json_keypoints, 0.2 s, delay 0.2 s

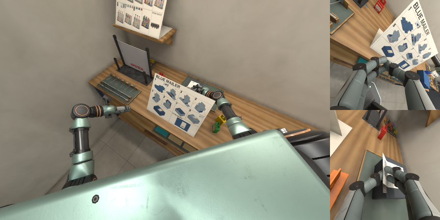R 634 -392 99, 84 28 -47, 54 -56 63, 0, tips 0 -7 145, 12 6 146, -12 10 146. L 523 112 191, 27 -77 -58, -40 -64 66, 0, tips 0 5 145, 12 -3 146, -12 -3 146. Base. Camera 119 -18 770, 50 -13 -86, -26 -97 0
{"right": {"points": [533.4, -425.7, 155.2, 628.4, -386.2, 92.6, 639.2, -397.4, 105.1], "thumb": [0.0, -7.0, 144.7], "index": [11.5, 6.0, 146.0], "middle": [-11.5, 10.2, 146.5]}, "left": {"points": [491.3, 204.3, 261.1, 519.4, 105.7, 198.0, 527.5, 118.4, 184.9], "thumb": [0.0, 5.0, 144.7], "index": [11.5, -3.4, 146.1], "middle": [-11.5, -3.4, 146.0]}, "base": [0.0, 0.0, 0.000]}

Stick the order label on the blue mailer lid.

{"right": {"points": [533.1, -425.7, 155.0, 628.0, -386.2, 92.3, 638.8, -397.4, 104.8], "thumb": [0.0, 3.4, 139.5], "index": [11.5, -2.2, 142.5], "middle": [-11.5, -1.3, 141.7]}, "left": {"points": [491.4, 204.3, 261.2, 519.4, 105.7, 198.1, 527.5, 118.4, 184.9], "thumb": [0.0, 3.0, 143.9], "index": [11.5, -1.9, 145.5], "middle": [-11.5, -1.3, 145.2]}}
